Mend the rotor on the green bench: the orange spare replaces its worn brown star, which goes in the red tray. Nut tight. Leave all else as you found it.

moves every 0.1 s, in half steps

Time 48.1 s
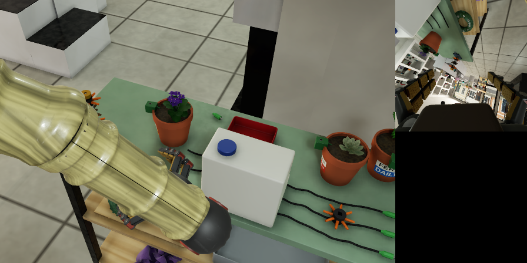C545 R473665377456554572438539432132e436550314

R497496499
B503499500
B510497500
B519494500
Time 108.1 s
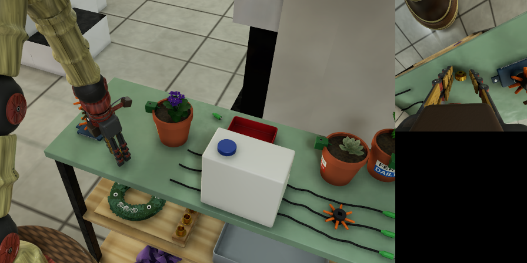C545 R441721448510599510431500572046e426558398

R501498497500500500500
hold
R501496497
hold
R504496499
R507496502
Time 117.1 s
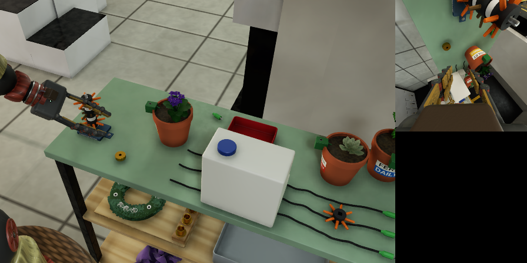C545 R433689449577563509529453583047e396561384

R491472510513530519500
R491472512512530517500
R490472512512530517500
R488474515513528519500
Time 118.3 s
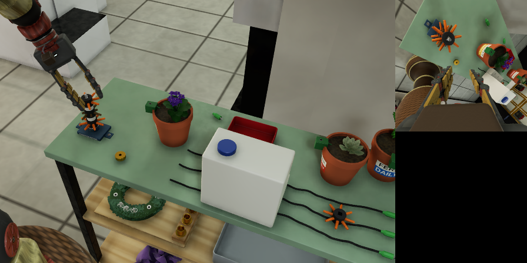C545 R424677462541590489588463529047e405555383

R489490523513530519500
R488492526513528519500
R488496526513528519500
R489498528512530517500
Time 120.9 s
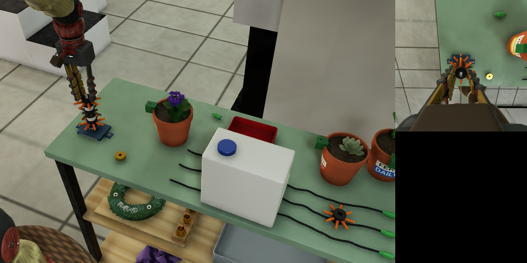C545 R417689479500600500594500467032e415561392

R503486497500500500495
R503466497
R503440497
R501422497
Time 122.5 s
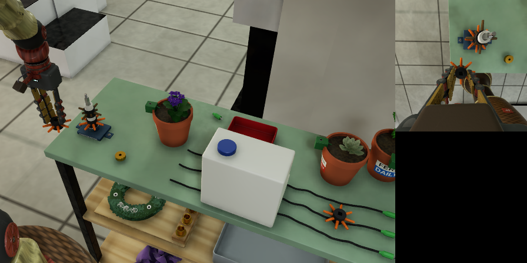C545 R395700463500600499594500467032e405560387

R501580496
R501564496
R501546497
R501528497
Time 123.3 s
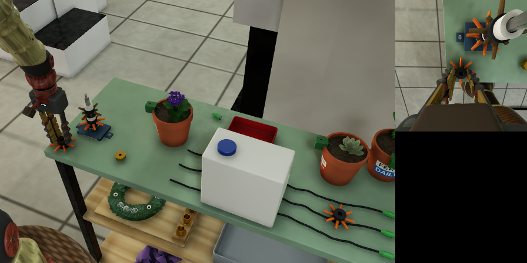C545 R395718463500600500594500467032e404569396

hold
R501496497500500500511
hold
hold
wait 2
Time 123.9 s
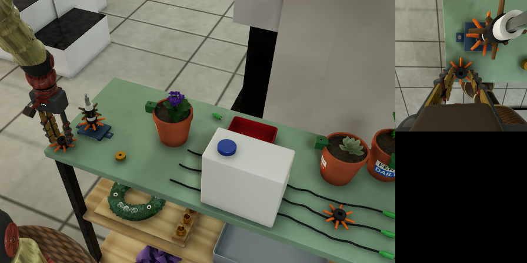C545 R395718463500600500594500467043e404569396

hold
R499486498
R499464498
R501438497
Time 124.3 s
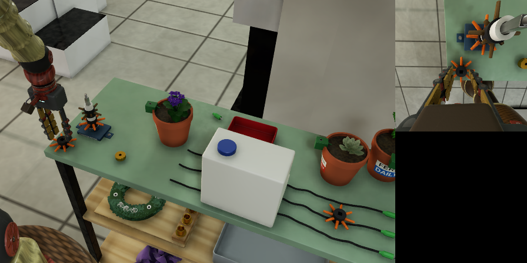C545 R395714463500600500594500467043e404567394

R501416497
R501404497
R501398497
R507400502
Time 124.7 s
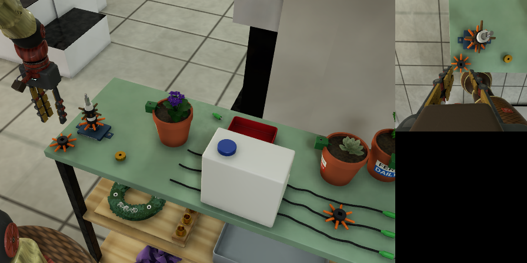C545 R396693463500600501594500467043e405557384

R517402513
R537418527
R560446542
R574474552
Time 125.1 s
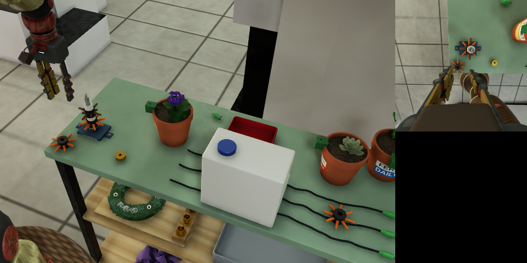C545 R405678470500600500594501467043e409553381

R579494554
R565514544
R541540525
R518558508
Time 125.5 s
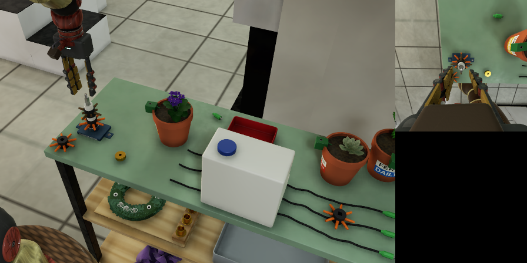C545 R417684479499600499594500467043e414558390

R504562499
R501554496
R501540496
R501526496
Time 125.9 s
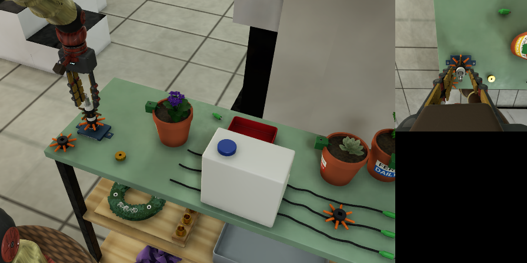C545 R417696479500600500594500467043e415564395

R501510496
hold
hold
hold
R499498498500500500478
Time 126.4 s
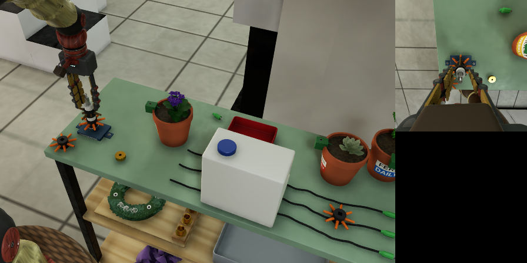C545 R417697479500600500594500467043e415564396

hold
hold
hold
hold
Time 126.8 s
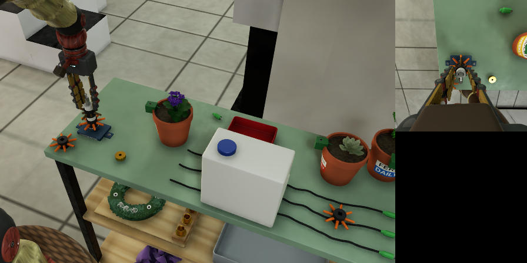C545 R417697480500600500594500467033e415564396

hold
hold
hold
R501494497500500500495
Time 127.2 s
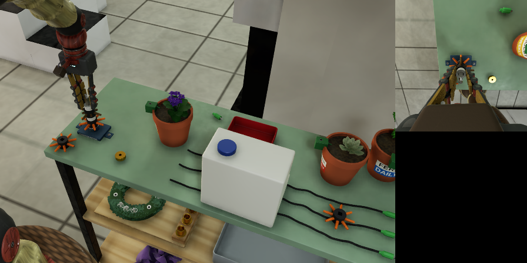C545 R417697479500600500594500467025e415564396

R501480497
R501464497
R501448496
R502438495
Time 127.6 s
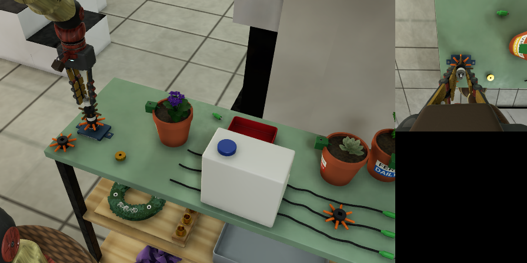C545 R417690479500600500594500467025e415561393

R501432497
R501430491
R502436465
R503448433
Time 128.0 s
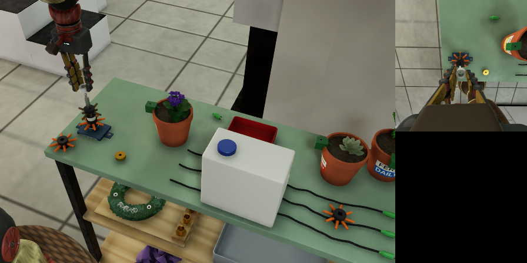C545 R417677476500600500594500467025e414555385

R501470410
R501496402500500500500
R502530412
R503554431
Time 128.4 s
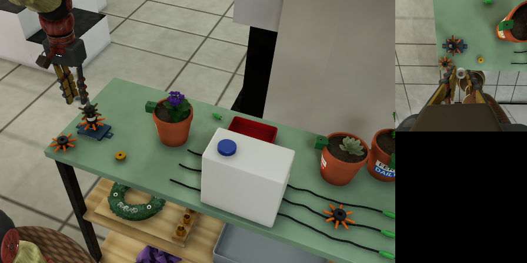C545 R418676457500600501594500467025e414548370

R502578459
R501592480
R501598491
R500594494
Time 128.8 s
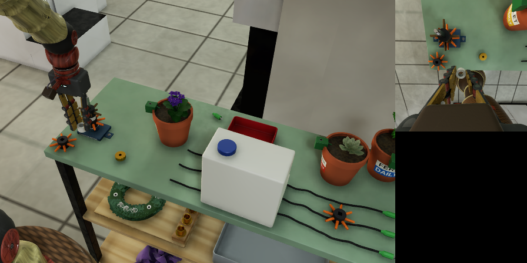C545 R418696452500600499594500467025e415554378

R501590496
R501586496
R501574496
R499558498
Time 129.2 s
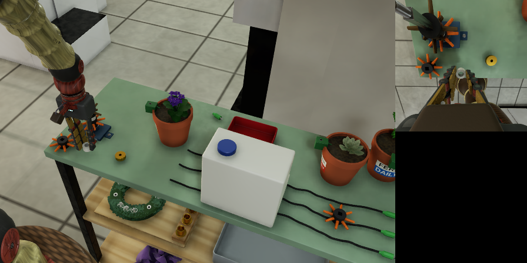C545 R418716452500600500594500467025e416563388

R499536498
R501520496
R501510497
hold
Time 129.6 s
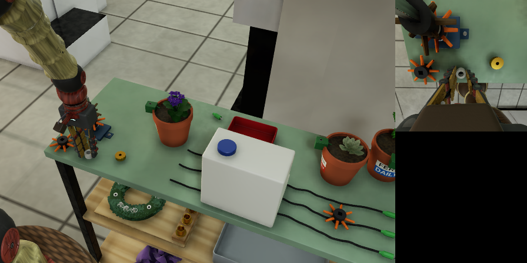C545 R418722452500600500594500467025e416567392

hold
hold
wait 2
R501498497500500500523
hold
